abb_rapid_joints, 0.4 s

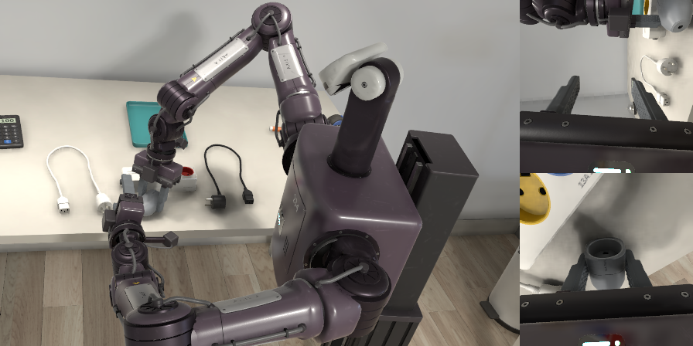R joints -21 121 0 124 -45 14 75, 389 -331 22, 9 15 -98, -87 49 0, 45. L joints 91 22 -125 103 34 1 -17, 451 -191 150, 17 -99 0, 17 3 -98, 69. Torso joints 622. Camera 395 827 957, -18 -80 -57, -98 9 19
T_ROB_R: MoveAbsJ [-21.3,120.8,0.3,124.1,-45.0,13.6,75.3], vmax, fine, tool0;
T_ROB_R: g_MoveTo 44.6;
T_ROB_L: MoveAbsJ [90.7,21.7,-125.0,103.4,33.8,0.9,-17.2], vmax, fine, tool0;
T_ROB_L: g_MoveTo 69.4;
Set_torso [622.3];

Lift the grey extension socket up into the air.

T_ROB_R: MoveAbsJ [-20.2,120.8,0.0,124.4,-45.5,14.1,75.4], vmax, fine, tool0;
T_ROB_R: g_MoveTo 34.6;
